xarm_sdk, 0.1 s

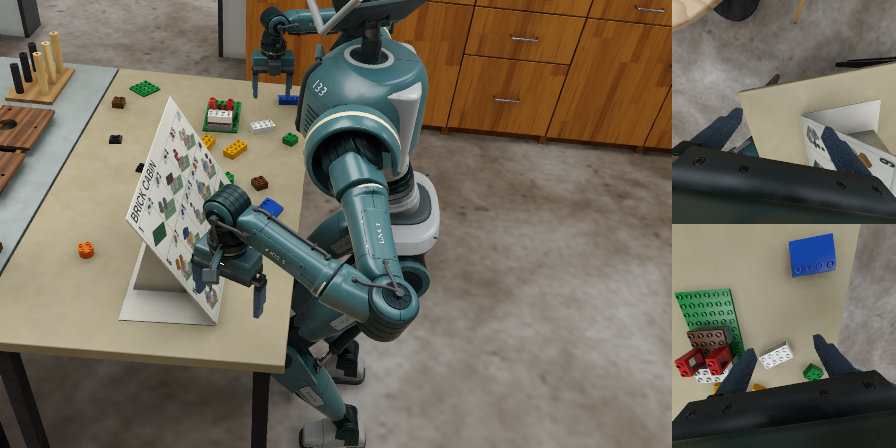R 255 -410 850, 0 -1 -100, -98 -22 0, 79. L 249 419 899, -1 0 -100, 92 -40 -1, 110. Base. Camera 117 1258 1802, -4 -76 -64, -99 -3 10
right.set_servo_cartesian([255.5, -409.7, 849.7, -179.9, -0.4, -77.4])
right.set_gripper_position(611)
left.set_servo_cartesian([249.0, 418.8, 898.7, -179.5, -0.1, 66.5])
left.set_gripper_position(850)
base.move(0.0, 0.0, 0.0)

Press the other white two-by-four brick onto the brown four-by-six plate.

right.set_servo_cartesian([267.9, -367.6, 833.7, -179.5, 0.2, -65.5])
left.set_servo_cartesian([249.1, 418.8, 898.4, -179.5, 0.0, 66.5])
base.move(-0.1, 0.1, 0.0)
